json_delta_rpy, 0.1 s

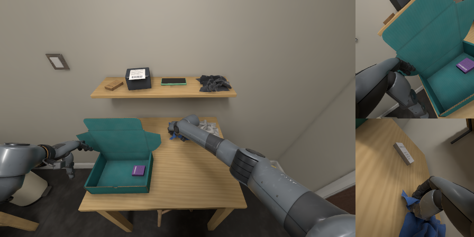R 715 18 797, 24 -7 -97, 47 88 5, 0, tips 17 43 121, 25 58 123, 6 60 123, -13 57 121. L 417 391 975, 0 0 -100, -100 0 0, 96, tips 16 13 122, 29 -106 123, 6 -107 125, -18 -107 121. Base. Head 0 42. Camera 133 0 1461, 74 0 -67, 0 -100 0

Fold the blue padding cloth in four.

{"right": {"position": {"x": -0.5, "y": -0.3, "z": 1.9}, "thumb": {"thumb_x": 0.5, "thumb_y": 1.5, "thumb_z": -1.0}, "index": {"index_x": 0.0, "index_y": -1.0, "index_z": -0.5}}}
